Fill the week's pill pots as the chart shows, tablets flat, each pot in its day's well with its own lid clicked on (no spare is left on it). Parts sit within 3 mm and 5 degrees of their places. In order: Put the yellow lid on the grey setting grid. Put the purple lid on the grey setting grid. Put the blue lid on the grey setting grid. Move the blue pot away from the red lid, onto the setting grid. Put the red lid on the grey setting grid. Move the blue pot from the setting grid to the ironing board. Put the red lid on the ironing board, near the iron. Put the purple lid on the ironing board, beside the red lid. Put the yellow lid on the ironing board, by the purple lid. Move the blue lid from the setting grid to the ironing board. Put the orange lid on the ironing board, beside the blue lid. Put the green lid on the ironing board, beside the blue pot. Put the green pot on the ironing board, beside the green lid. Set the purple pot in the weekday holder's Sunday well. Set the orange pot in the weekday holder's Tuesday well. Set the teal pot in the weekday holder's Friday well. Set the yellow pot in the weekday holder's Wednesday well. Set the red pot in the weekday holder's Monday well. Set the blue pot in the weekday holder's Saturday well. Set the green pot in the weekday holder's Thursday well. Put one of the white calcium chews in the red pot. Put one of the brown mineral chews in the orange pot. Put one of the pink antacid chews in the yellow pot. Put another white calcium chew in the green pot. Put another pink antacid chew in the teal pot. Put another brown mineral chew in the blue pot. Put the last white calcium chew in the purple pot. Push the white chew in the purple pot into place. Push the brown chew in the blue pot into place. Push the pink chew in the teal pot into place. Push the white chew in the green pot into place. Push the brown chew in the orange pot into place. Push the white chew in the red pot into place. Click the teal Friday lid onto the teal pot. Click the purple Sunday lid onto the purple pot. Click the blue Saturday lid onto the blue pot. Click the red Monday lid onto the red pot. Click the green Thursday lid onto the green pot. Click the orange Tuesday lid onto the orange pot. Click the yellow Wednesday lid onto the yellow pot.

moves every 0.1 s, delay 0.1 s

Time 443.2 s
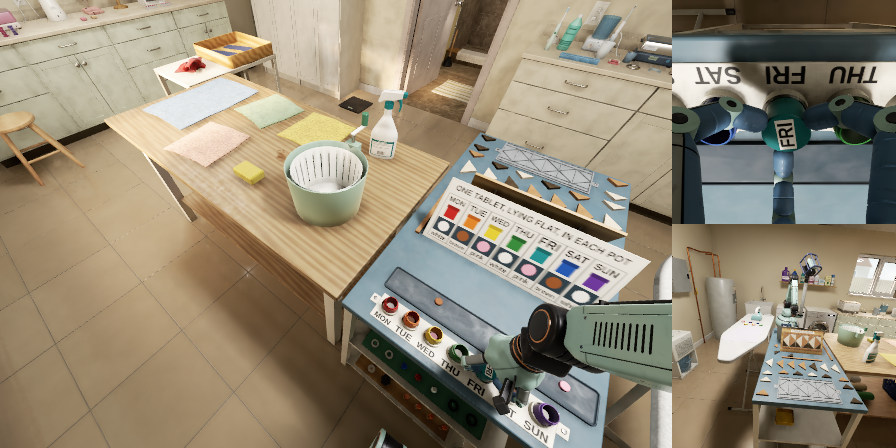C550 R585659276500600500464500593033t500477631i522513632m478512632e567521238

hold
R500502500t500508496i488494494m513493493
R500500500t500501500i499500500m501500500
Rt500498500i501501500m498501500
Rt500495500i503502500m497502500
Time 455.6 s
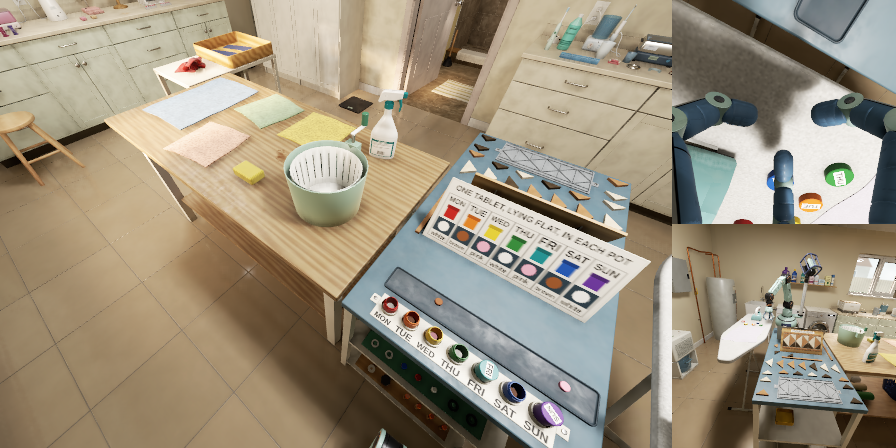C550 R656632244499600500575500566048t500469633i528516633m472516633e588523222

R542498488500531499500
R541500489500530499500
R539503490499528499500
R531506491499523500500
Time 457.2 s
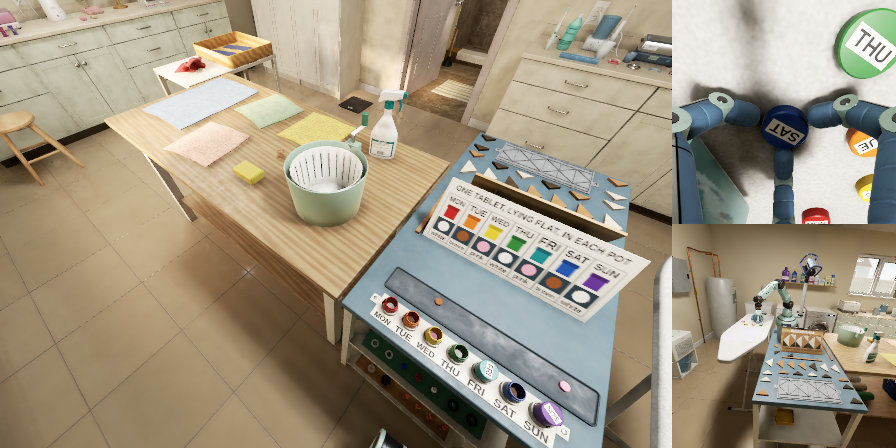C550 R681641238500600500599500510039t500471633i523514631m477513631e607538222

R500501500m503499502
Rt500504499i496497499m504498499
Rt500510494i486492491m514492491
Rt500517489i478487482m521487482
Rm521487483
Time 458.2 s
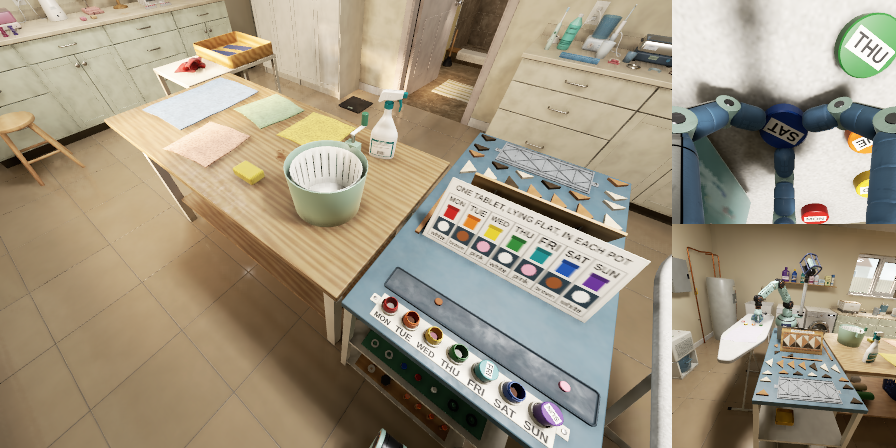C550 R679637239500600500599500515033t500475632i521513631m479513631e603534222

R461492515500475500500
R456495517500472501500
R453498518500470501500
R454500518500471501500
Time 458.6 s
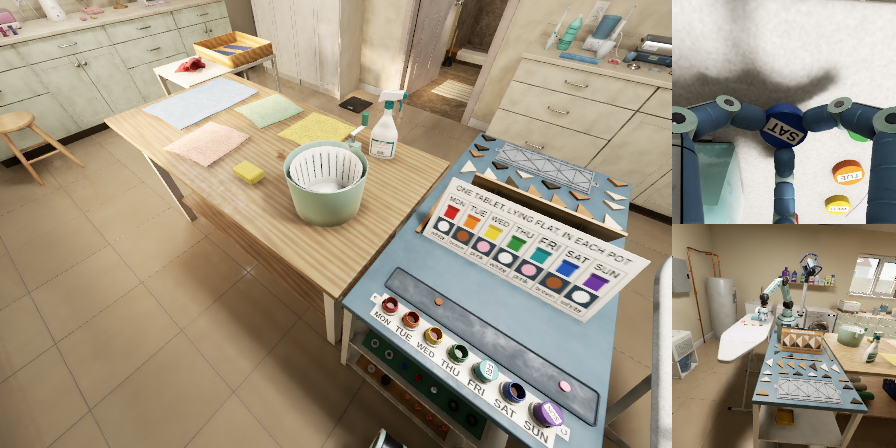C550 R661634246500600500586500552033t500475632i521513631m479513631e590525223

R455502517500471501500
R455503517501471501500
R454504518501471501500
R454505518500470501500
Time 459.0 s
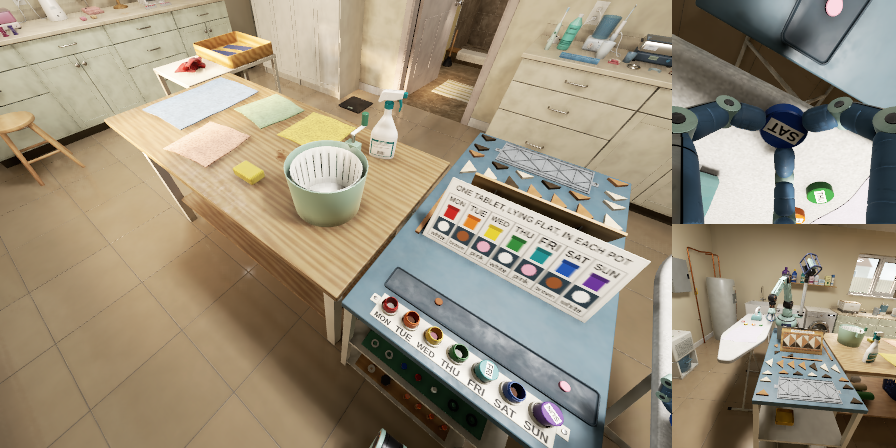C550 R641635254500600500554500584033t500475632i521513631m479513631e578519224

R454506517500471501500
R454508517500471500500
R455509517500471500500
R455512518500471501500
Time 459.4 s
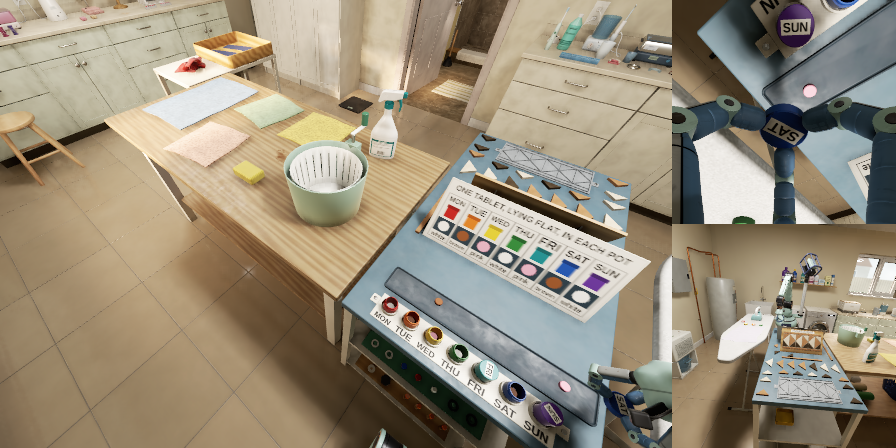C550 R621638262501600499512500599033t500475632i521513631m479512631e570516224

R456515517500472501500
R460518515501475501500
R470520511501481501500
R482520507500488501500i478488483m522488483
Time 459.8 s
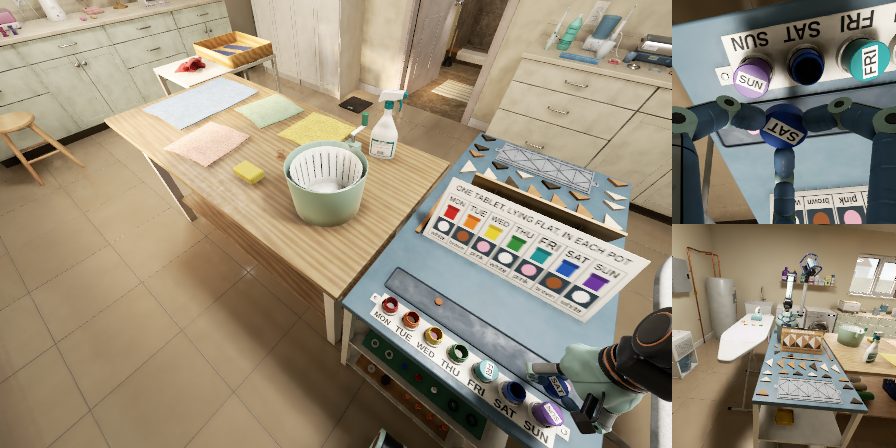C550 R602646269501600500471500596033t500475632i521513631m479512631e567516228

R492512503500495501500
R498504501
hold
hold
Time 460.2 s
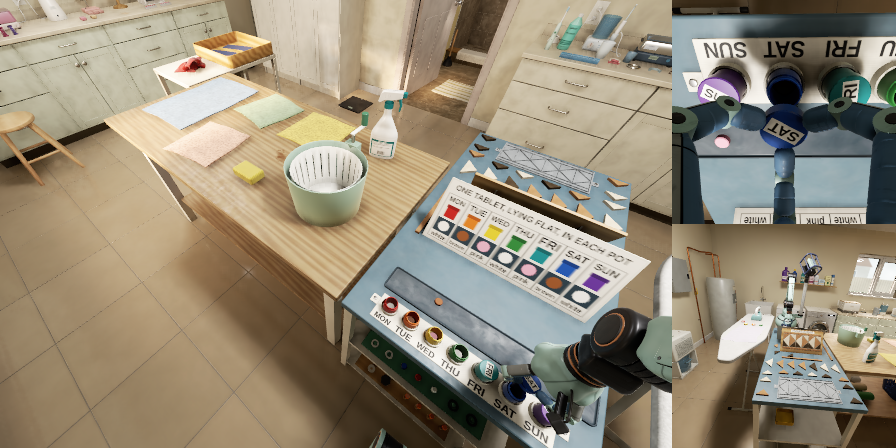C550 R599650270500600500464500593033t500475632i521513631m479513631e568517230

hold
hold
hold
R501500500
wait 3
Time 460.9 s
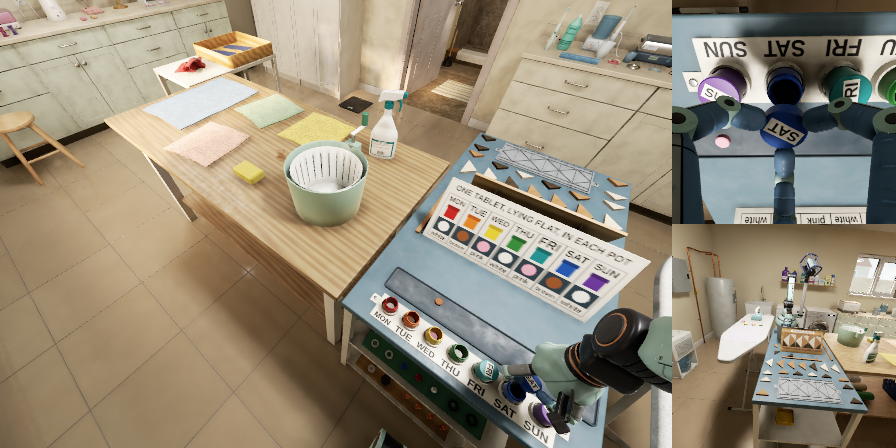C550 R599650270500600500465500594033t500476632i521513631m479513631e568517230

R496507496
R494514492
R495515493t500515491i477488483m522488483
R497513496
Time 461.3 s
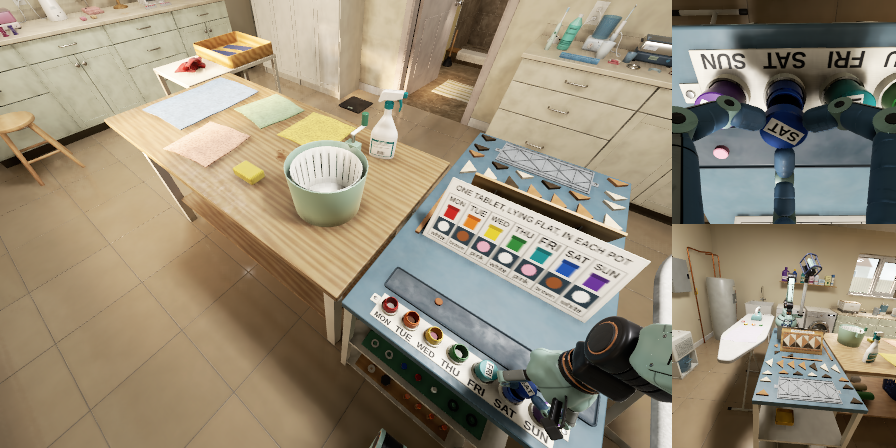C550 R597655268500600500465500594033t500475632i521513631m479513631e570519232

R498510498
R500507500
R500506500
R500508500
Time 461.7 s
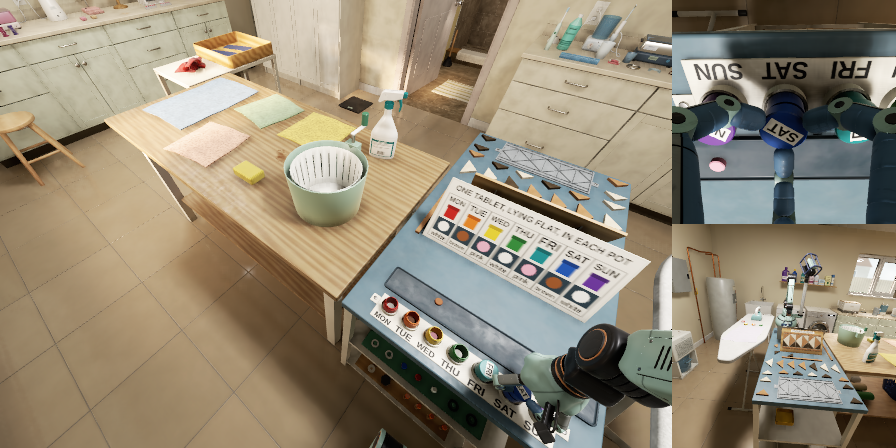C550 R597657267500600500465500594033t500475632i520513630m478512631e571520234

R501509500t500516491i479489486m523490483
R501509500t500517490i481487488m522489485
hold
Ri480487485
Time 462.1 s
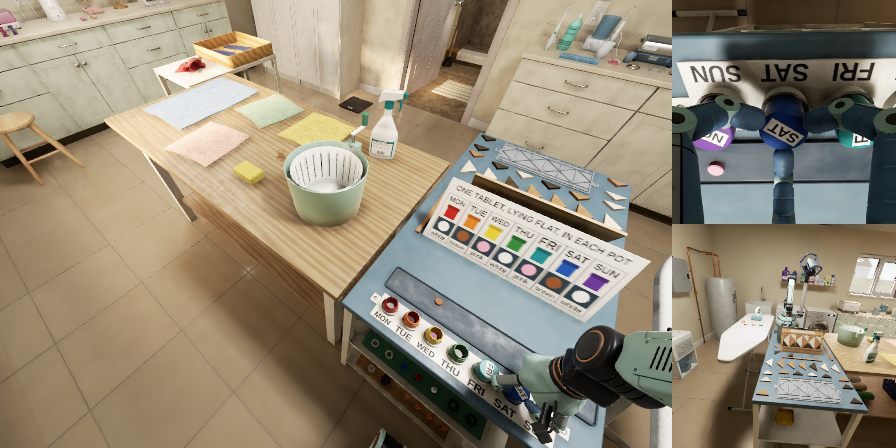C550 R597659267500600500465500594033t500475632i521513630m479512631e572520234

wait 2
R500502500t500509496i489493494m512493494
R500500500t500499500i499500500m501500500
Rt500498500i501501500m499501500
Rt500496500i503502500m496502500
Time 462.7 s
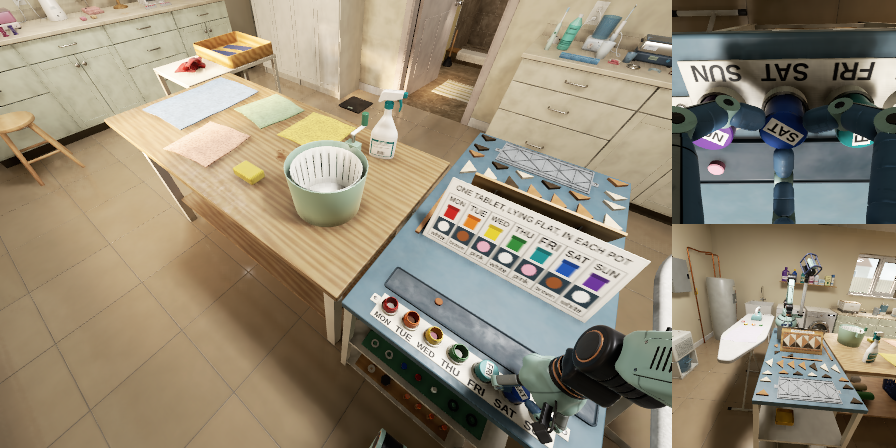C550 R597658267500600500465500594034t500474632i521514631m479512631e571520234

R501500500t500493502i506503503m494504503
Ri508503504m493504503
Ri505502503m496503503
Rm498501501
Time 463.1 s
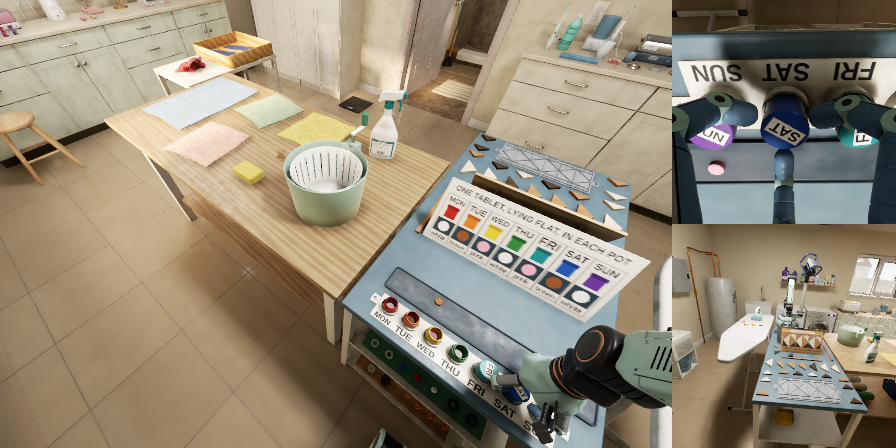C550 R597659267500600500465500594049t500467634i528517634m472516634e571520234

hold
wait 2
R500492500
R501482499t500501498i499499498m501499498
R507471496t500503499i497498499m503498499
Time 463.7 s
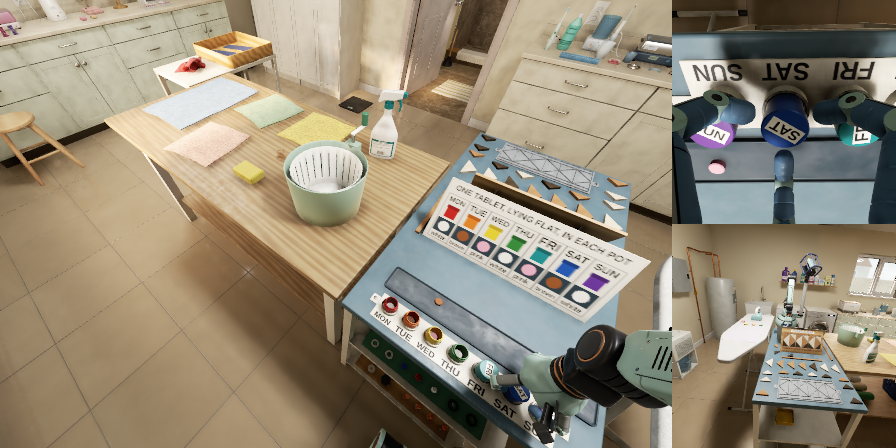C550 R597656267500600500465500594050t500467634i529517634m471517634e569518231

R516463493t500501500i500499500m501500500
R528457490t500500499i500500499m500500499
R538458487t500499499
R547465485
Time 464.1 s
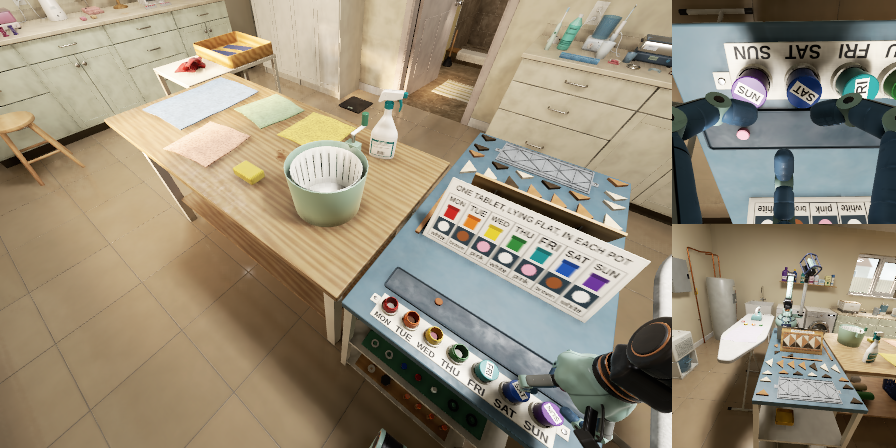C550 R606639264500600500465500594047t500468632i527516633m473516633e564513221

R553472483t500500501
R558478482
R559485481
R561490480
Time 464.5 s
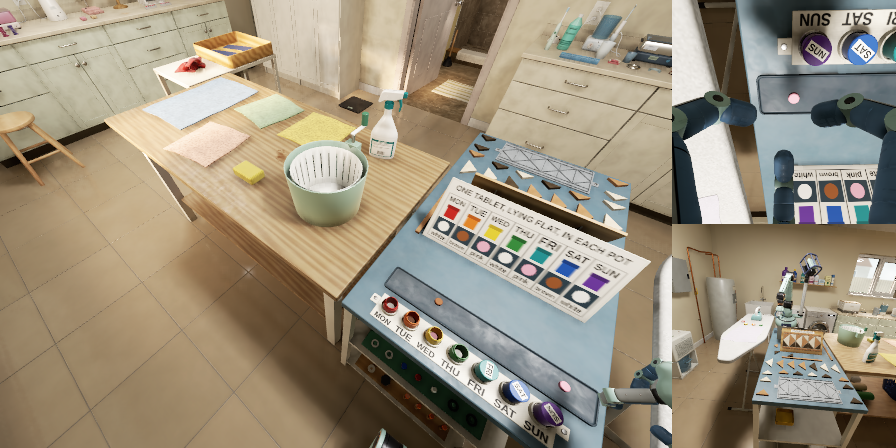C550 R630627256499600500465500594048t500468633i527516632m472516632e571515220

R561494480
R560498479500500499500
R560501479
R560503478
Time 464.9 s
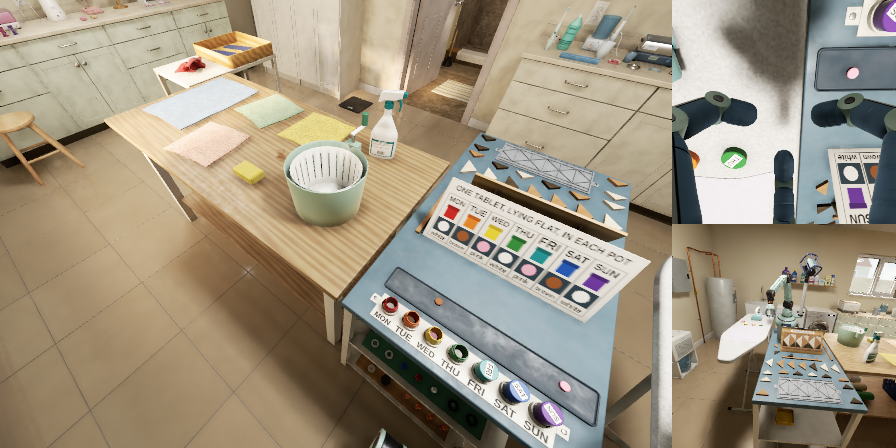C550 R656624247499600500464499593048t500468633i527516632m472516632e587522221

R559506477
R558508476
R558509475
R557511472
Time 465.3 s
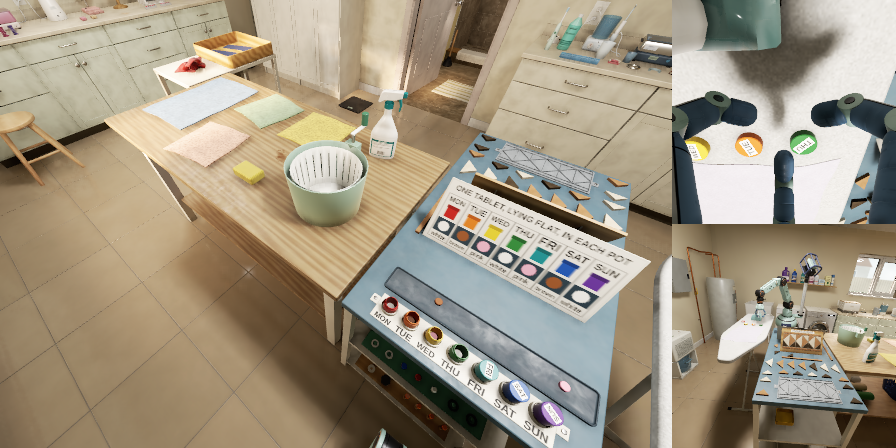C550 R682626236499600500464500593048t500468633i527516632m472516632e606535219

R555513470
R552514466
R547515463
R534513465
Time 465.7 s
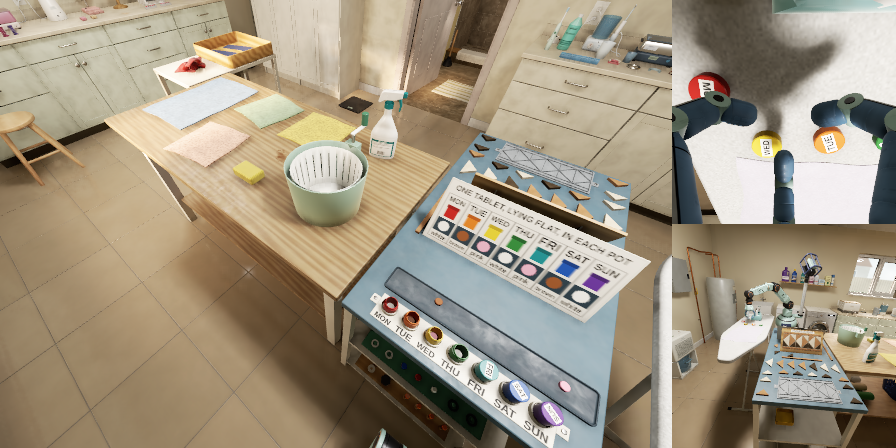C550 R705630222499600500464500593048t500468633i527516632m472516632e623555212

R521510472
R510505484
hold
hold
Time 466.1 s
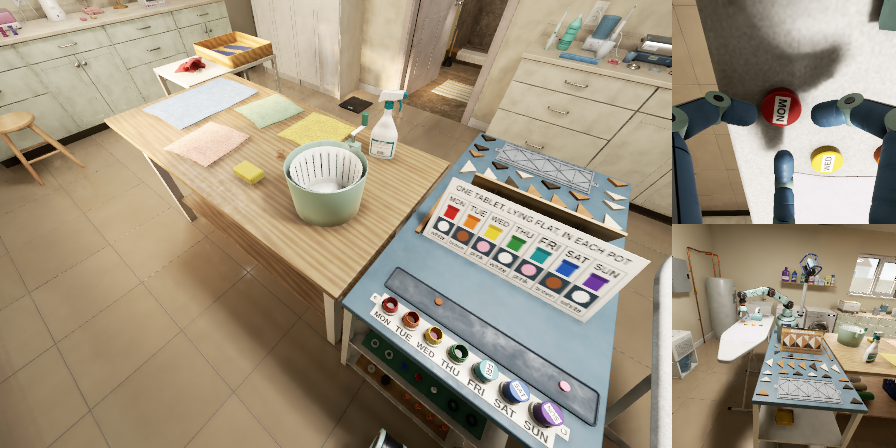C550 R713634212500600500464500593048t500468633i527516632m472516632e627562208

R500501501500500500500
hold
hold
R500507499
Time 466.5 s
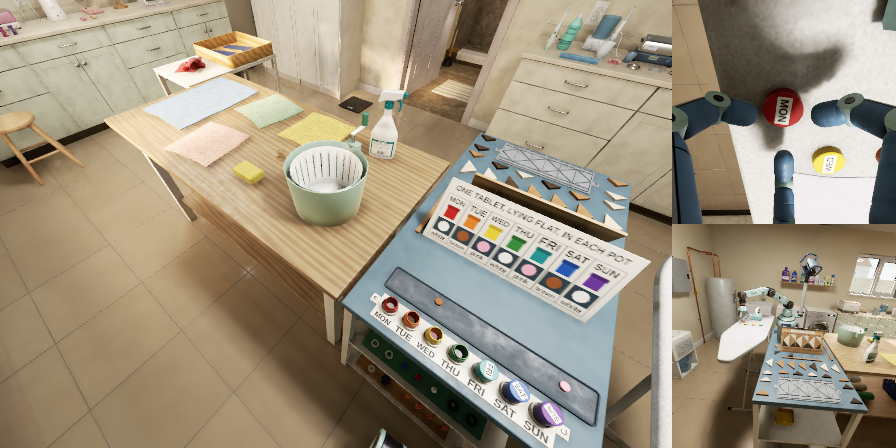C550 R713634213500600500464500593048t500468633i527516632m472516632e627562208

R500513498
R500515499
R500514500t500505500i495497501m505497501
R500510500t500501500i498498500m502499500
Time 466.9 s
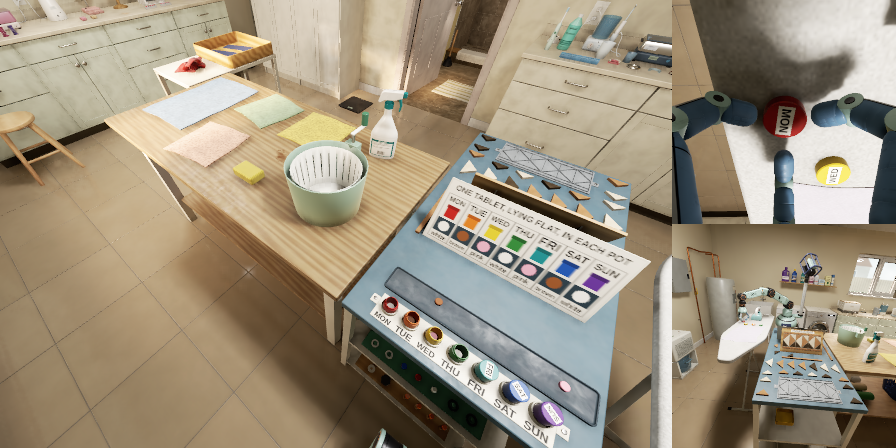C550 R713639212500600500464500593047t500468633i527516632m473516632e628563208

R500506500t500506497i490494495m510494495
R500503500t500507500i495497500m504498500
Rt500506500m503498501
Rt500505498i495497498m505497498
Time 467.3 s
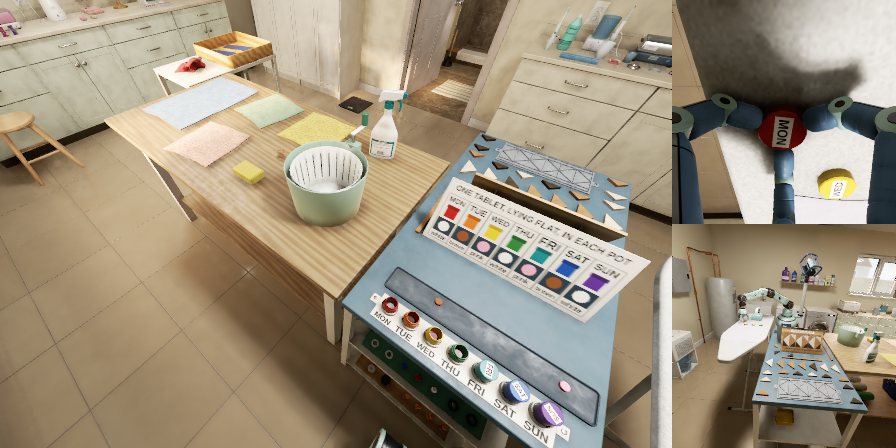C550 R713641212500600500464500593035t500474633i522513632m478513632e628564208

Rt500511493i485491490m515491490
Rt500517489i478487482m522487482
Rm522487484
R500499500i479488484
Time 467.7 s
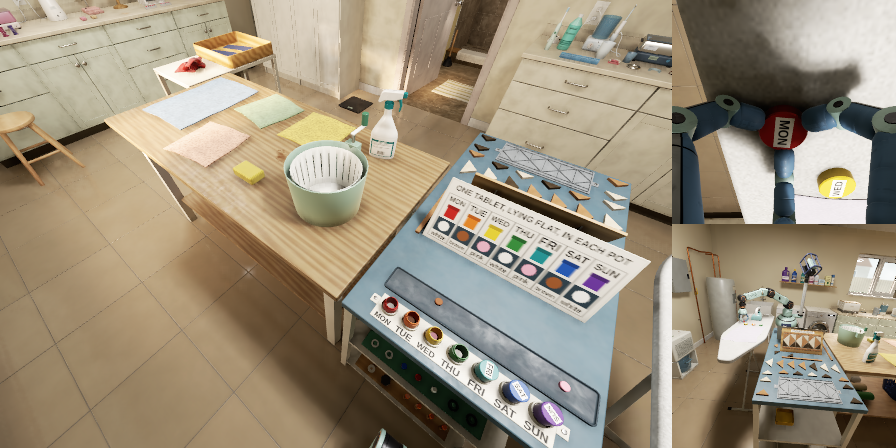C550 R713641212500600500464500593033t500475632i521512631m479513631e628564208

R499491502
R495482506
R482478516
R468478527
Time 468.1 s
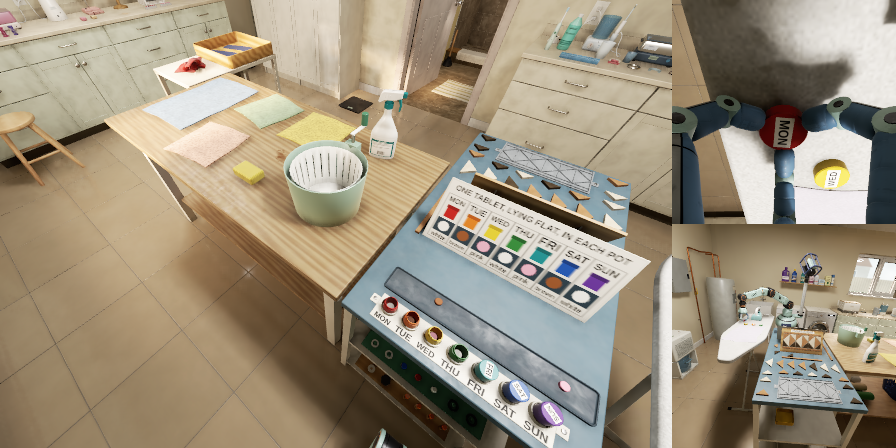C550 R711636214500600500465500594033t500475632i521512631m479513631e624557210

R456482534
R450487535
R447491535
R447494534
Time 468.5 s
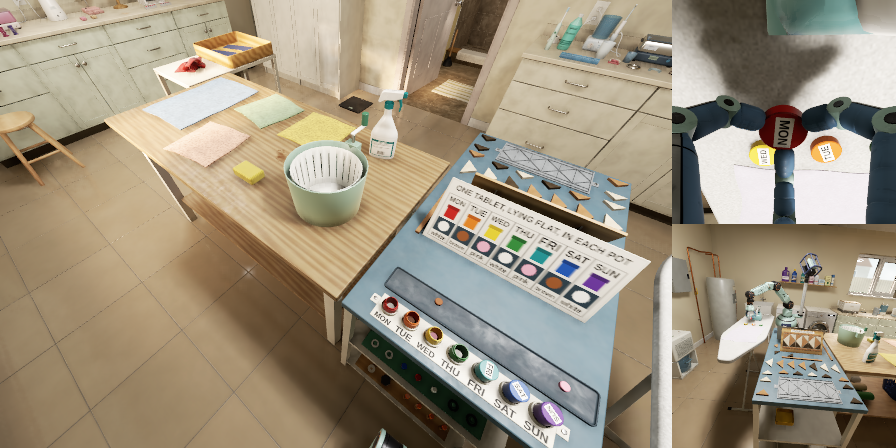C550 R692629229501600500464500593033t500475632i521512631m479513631e608537218

R446496535
R447498534
R446500534
R444500535
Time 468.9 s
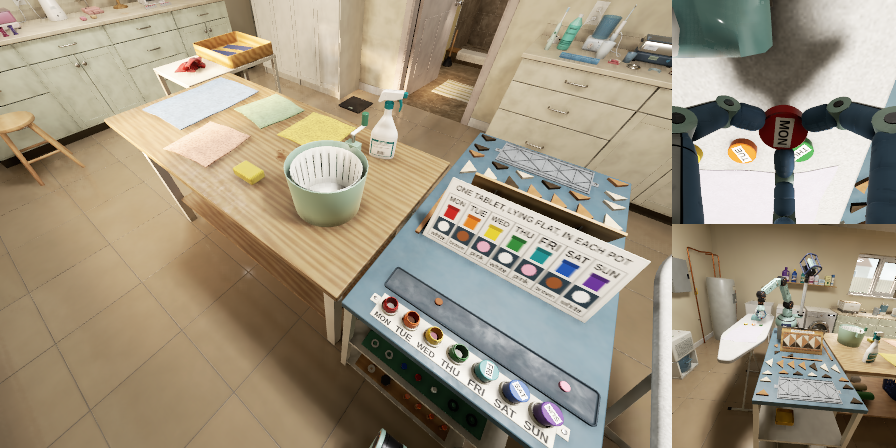C550 R668628244501600500465500593033t500475632i521512631m479513631e592525223

R444501535
R445502534
R446503533
R445504534500500501500
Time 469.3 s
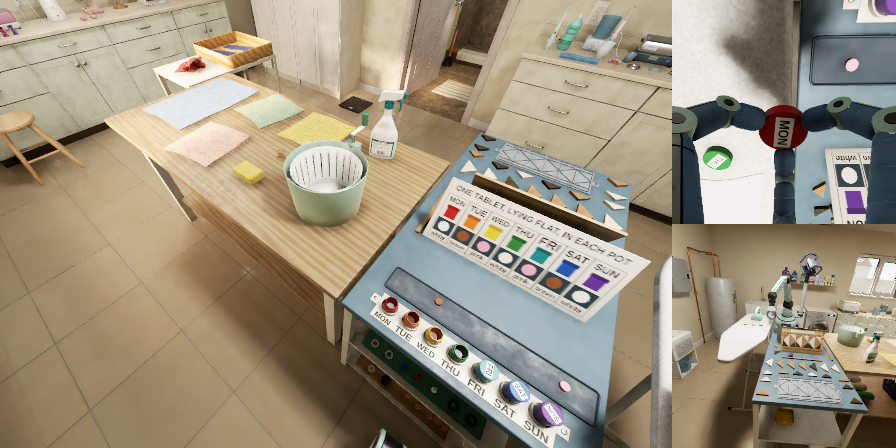C550 R643629259501600500465500593033t500475632i521512631m479513631e578519225

R444504534
R446504533
R446505533
R444507534
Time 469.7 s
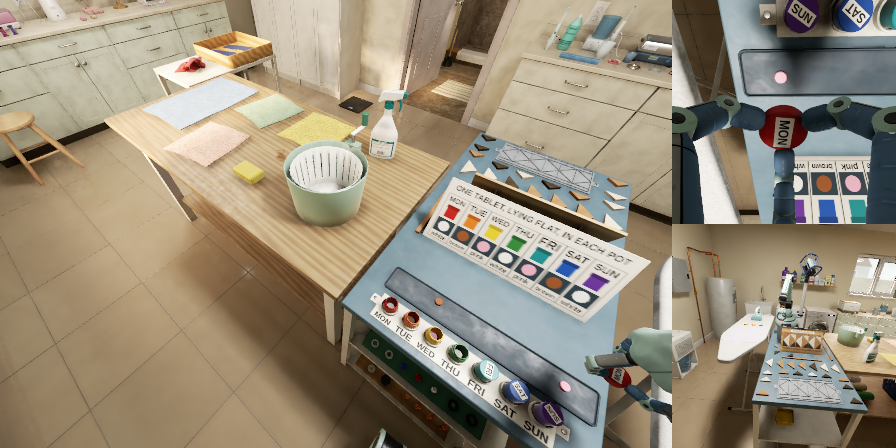C550 R619631274501600500465501593033t500475632i521512631m479513631e568516226

R444507534
R445507533i478489484m522488484
R445508533
R445510533
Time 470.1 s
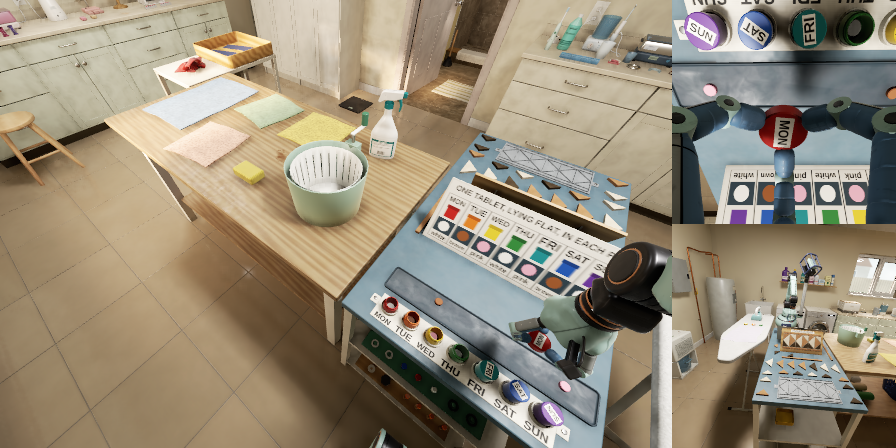C550 R594634288501600500465501594033t500475632i521512631m479513631e563516230

R444510533
R445511532
R444513533
R446514532
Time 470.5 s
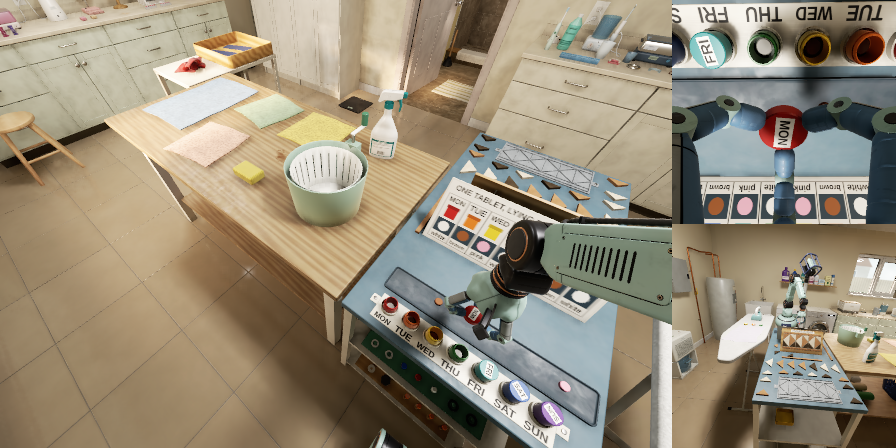C550 R569639302501600500465500594033t500475632i521512631m479513631e558520240

R446516531
R447519529
R458519522
R472518515
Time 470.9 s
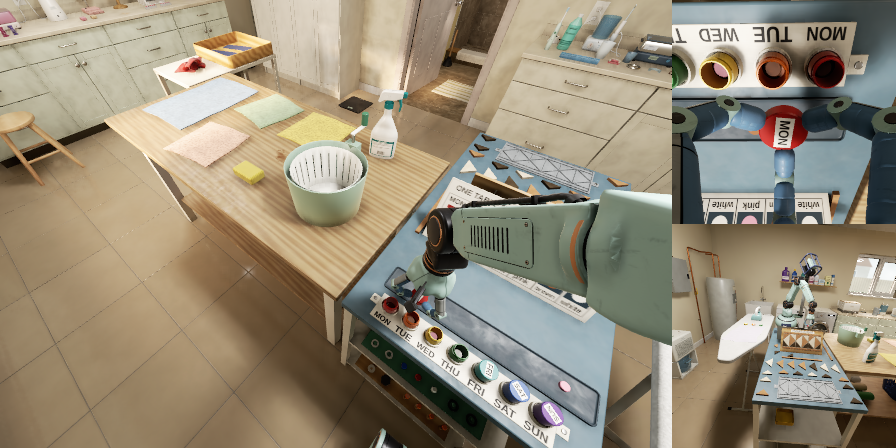C550 R546646314500600500465501593033t500475632i521512631m479513631e551526252

R486511508
hold
R500500500500500500500
hold
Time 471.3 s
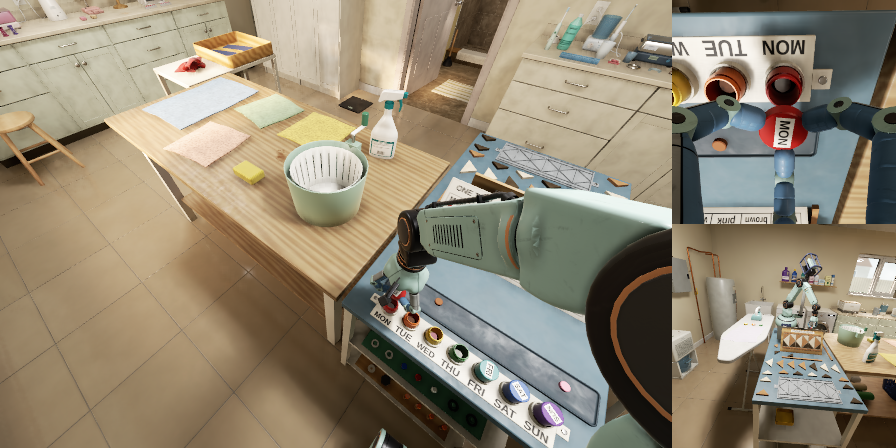C550 R541650317500600500465500594033t500475632i521512631m479513631e549528255

hold
R496508495
R493514491
R494514493
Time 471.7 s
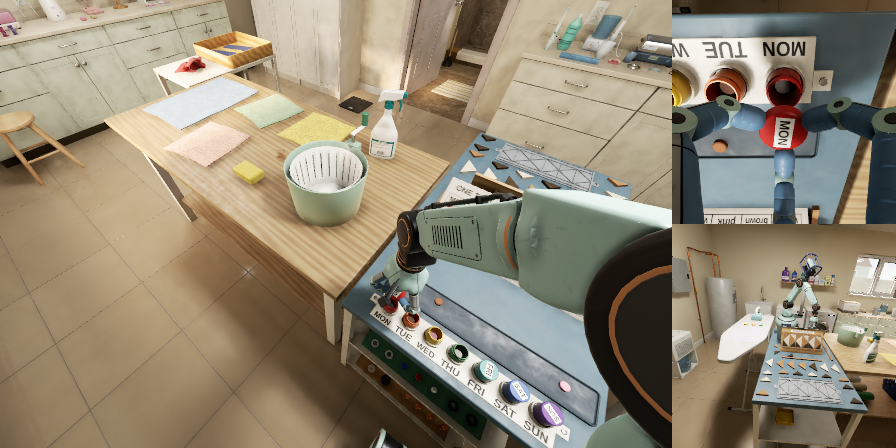C550 R539652316500600500465500594033t500475632i521512631m479513631e548529256

R497513496
R499511499
R499508500
R500506500
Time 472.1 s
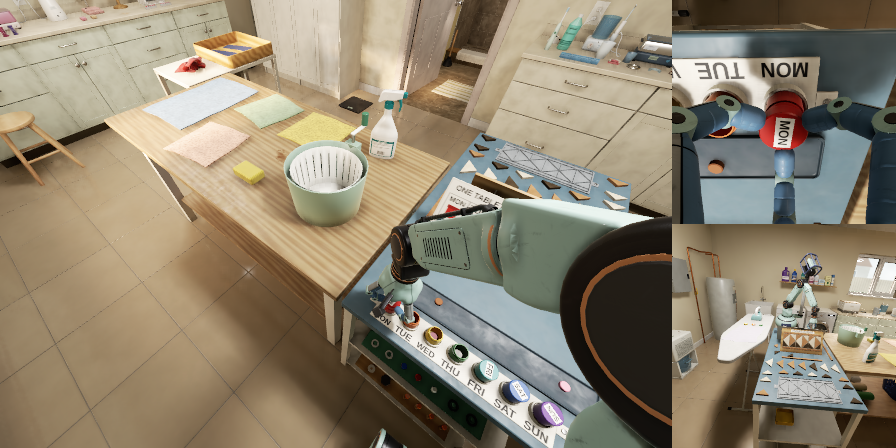C550 R538658314500600500465500594033t500475632i521513631m479513631e548531258

R500506500
R500505500
R500506500
hold
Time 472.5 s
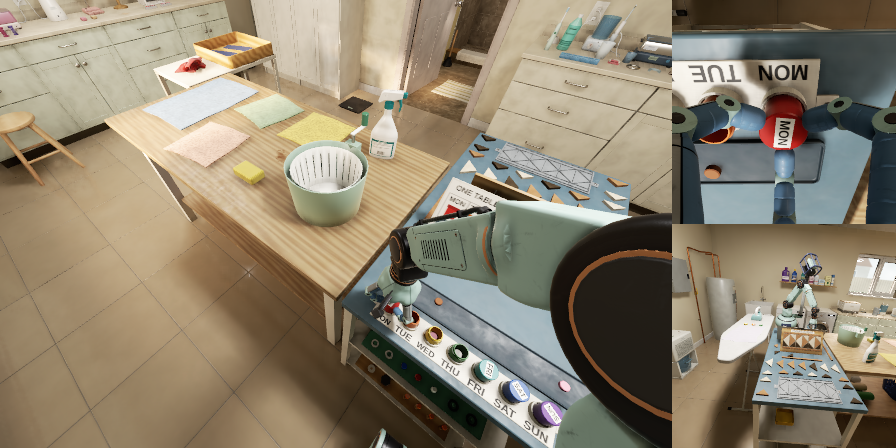C550 R538659315500600500465500594033t500475632i521512631m479513631e548531259

Ri478490484
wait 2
R501503500t500508496i488495493m513493493
R501500500t500499500i499500500m501500500
Rt500498500i501501500m498501500
R500500500t500496500i503502500m496502500
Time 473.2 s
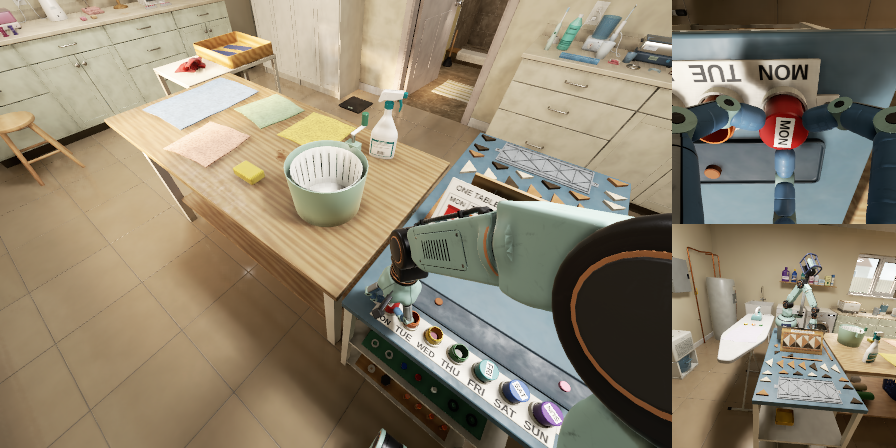C550 R538658315500600500465500594035t500474632i521513631m479513631e548531258

Rt500494501i506503502m494503502
Rt500494501i507503502m494503503
Ri504502502m496501502
Rt500499501
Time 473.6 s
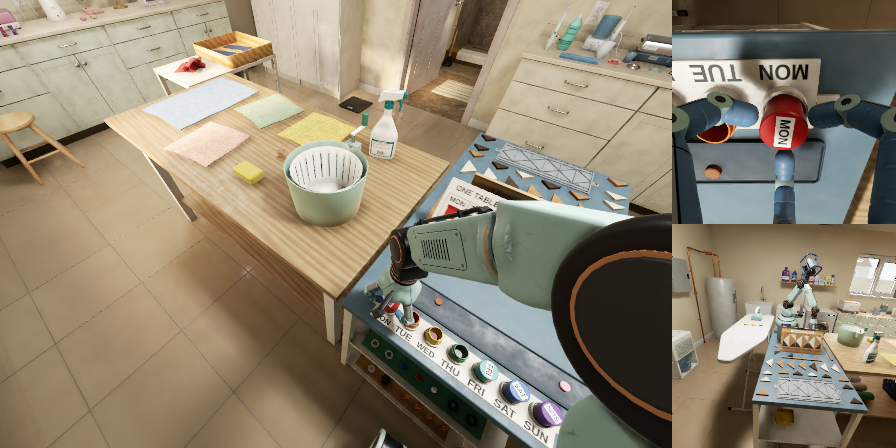C550 R538659315500600500465500594048t500468633i528516633m473516633e548531258

hold
hold
R500492500
R502483499m501500500
R508475496500501500500t500501499i499499499m501500499
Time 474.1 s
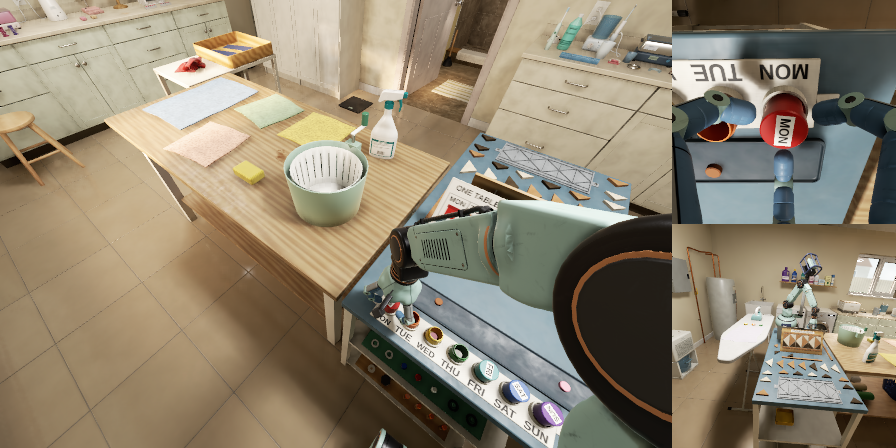C550 R538656314500600500464500593049t500467634i528517634m472516634e548529256

R518469493500504500500
R533469488500507500500
R546471483500509500500
R552476480500511500500
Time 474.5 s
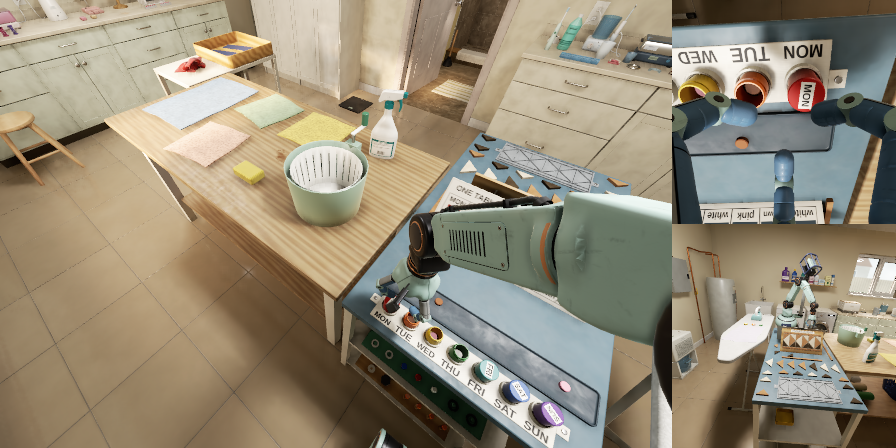C550 R549643310500600501472499596047t500468633i528516633m473516633e554521244

R554481479499511500500
R555485479499512500500
R556488479499512499500
R557489478499512499500
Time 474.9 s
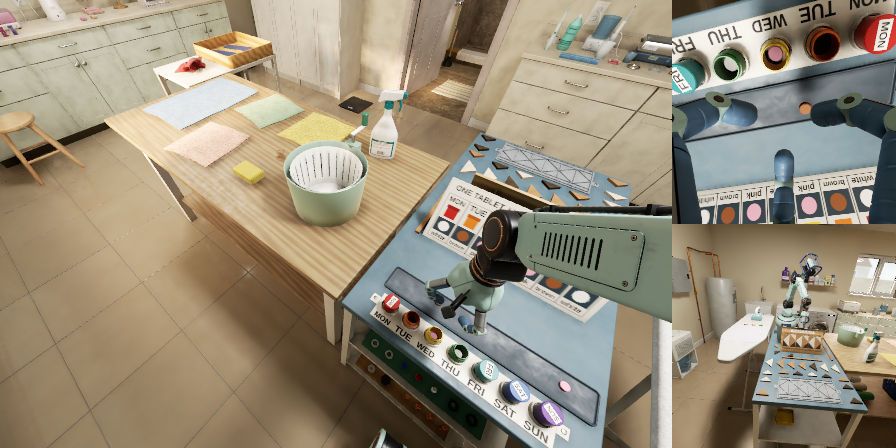C550 R573635301499600501489499599047t500468633i527516633m473516633e560517235

R558491478499512499500
R557493479500511499500
R557494478500512499500
R556495478499512499500
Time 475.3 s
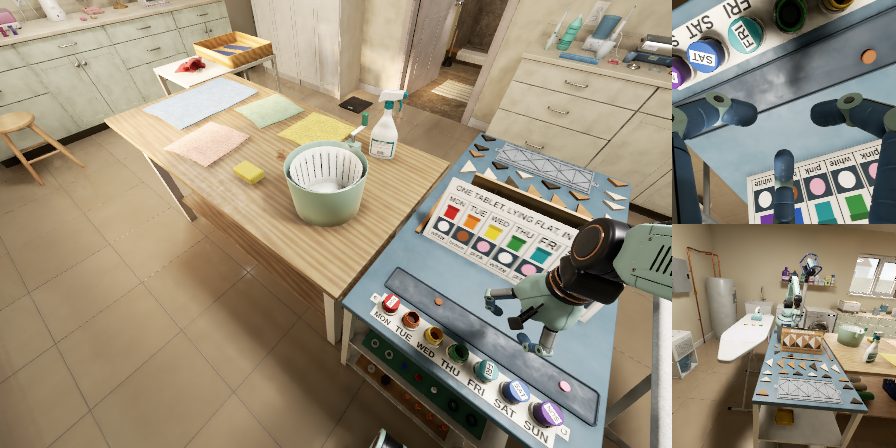C550 R598631291499600501507499600047t500468633i527516633m473516633e565517230

R558496479499512499500
R558497479499512499500
R557497478500511499500
R558498477500512499500
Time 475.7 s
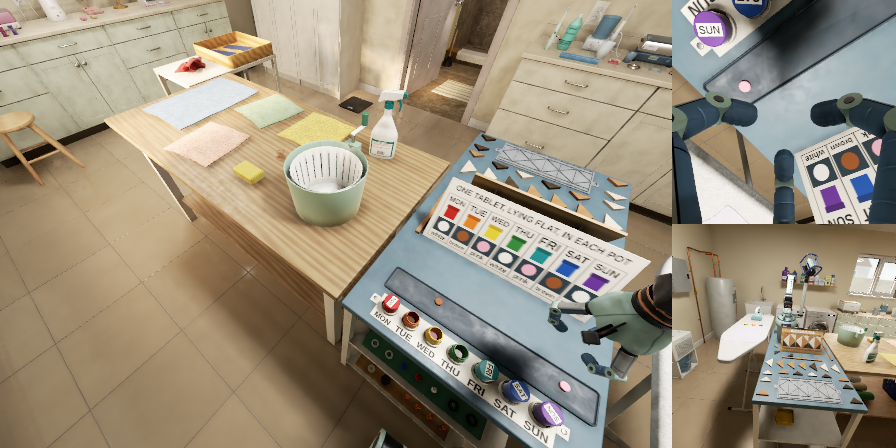C550 R623629281499600500525500597047t500468633i527516633m473516633e574519230

R558500478499512499500
R558501478499512499500
R558501478499512499500
R557502478500512499500
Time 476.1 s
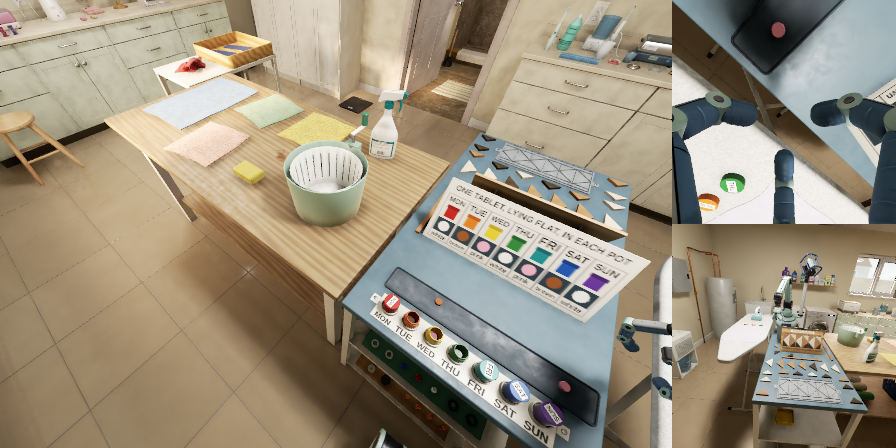C550 R649628271499600500542500591047t500468633i527516633m473516633e587526230

R557504478500512499500
R557507478500512499500
R552509481500511499500
R541511484500508499500
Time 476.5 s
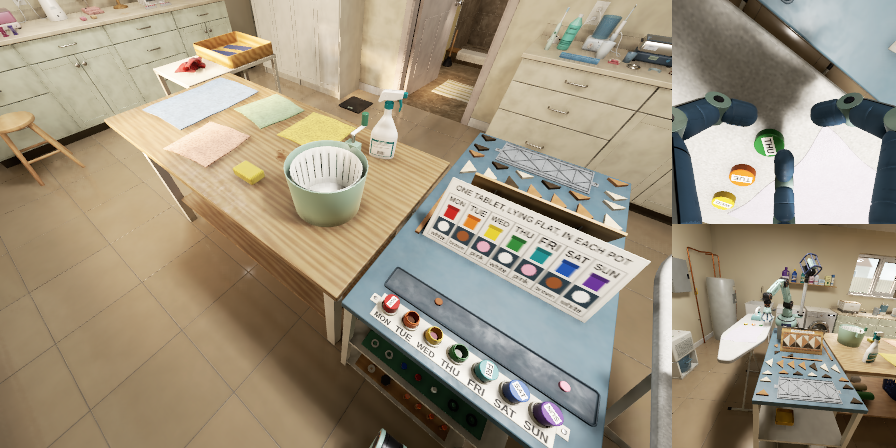C550 R673630262499600500558500582047t500468633i527516633m473516633e602537229

R526512490499505499500
R512508496
R503503499500501499500
hold
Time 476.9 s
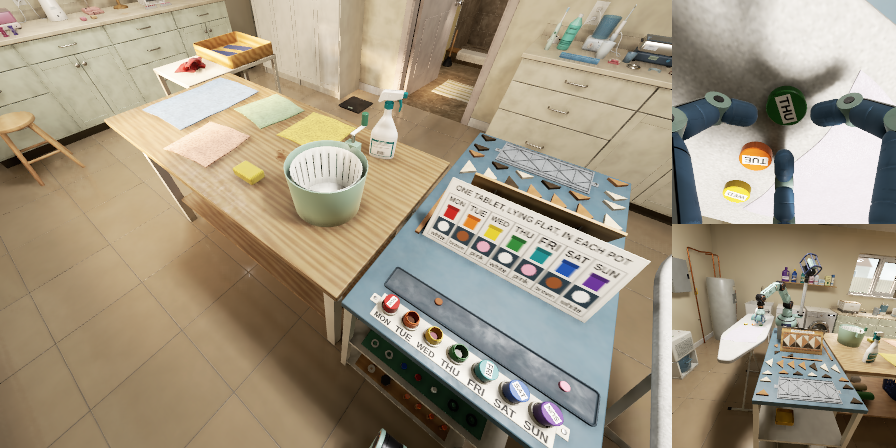C550 R683634258499600500563501578047t500468633i527516633m473516633e608542229

hold
R499506502
R497513503
R497515502
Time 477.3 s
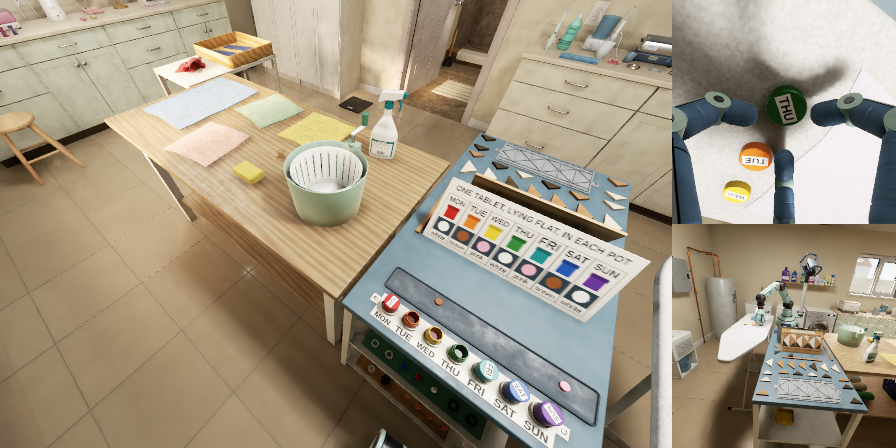C550 R683636258500600500563500577047t500468633i527516633m473516633e608542230

R499513501t500505500i495497500m505497500
R500510500t500501500i498499499m502498499
R500507500t500506497i490494495m510494495
R500503500t500507500i496498500m504498500
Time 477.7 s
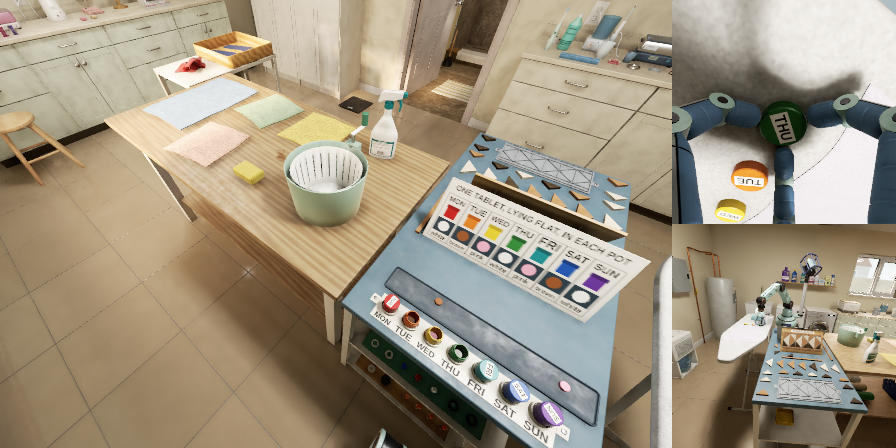C550 R683641259500600500563500577041t500471633i524514632m476514632e609544230

Rt500506501m503499502
Rt500505498i495497498m505497498
Rt500511493i485491490m515491490
Rt500517488i478487482m522486481
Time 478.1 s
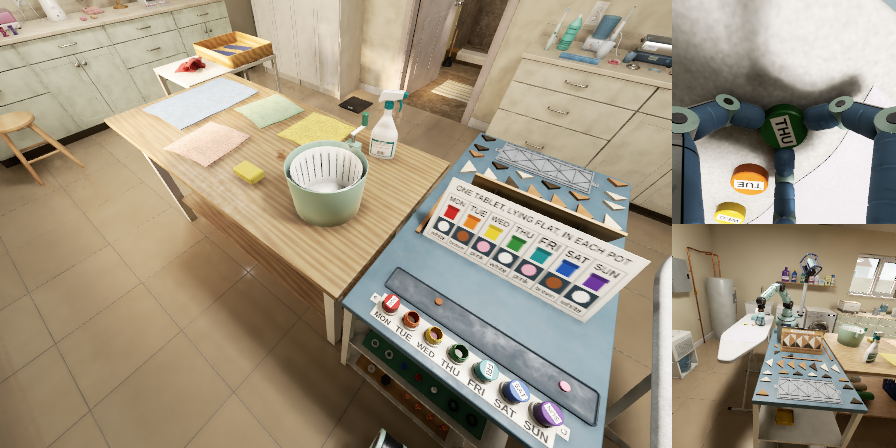C550 R683641259500600500563500577034t500475633i521513632m479513632e609544230

Rm521487484
R500499500t500516490i479487484
R499492500
R495485501500498500500
